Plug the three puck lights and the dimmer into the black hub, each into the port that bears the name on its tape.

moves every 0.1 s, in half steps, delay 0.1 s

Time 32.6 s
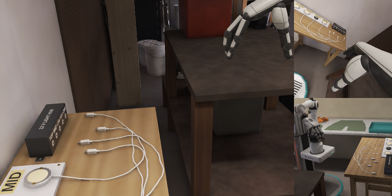C525 R580566454501600500403501524136t521485675i530648677m506649678r482650673l460647646e631517350

hold
Ri499500500m500498500
Ri497500500m500473498r500485502l500497502
Ri494500500m501437479r501441491l502469509
Ri493500499m502422446r502416458l509424494
Rm503443439r503428424l511413455
Rm502476455r501466433l506444432
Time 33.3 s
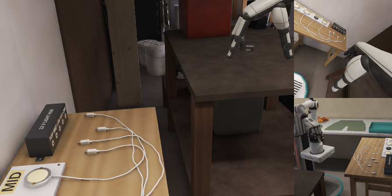C525 R580566454501600500403501524100t521484675i523644678m507567629r484563632l468571640e631517350

Rm501495482r501493464l502483451
Rm500498491r501500491l501500480
Ri499501500m500500494r501500497l501501493
R492502501498502501500t500506501i499496500m500500495
R479506501496504501500t500511501i500490500
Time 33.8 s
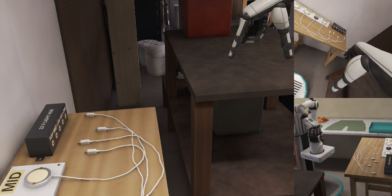C525 R580566454500600500403500524095t521485676i521643678m508562606r486557594l470555586e631517350

R463512505494508502500t500513501i500488500l500501499
R451518505493510505500t500513500i500489500
R438522506491512505500t500513500i500488500
R426526508492514507500t500513500i500490500
R416528510492514507500t500506500i500496500
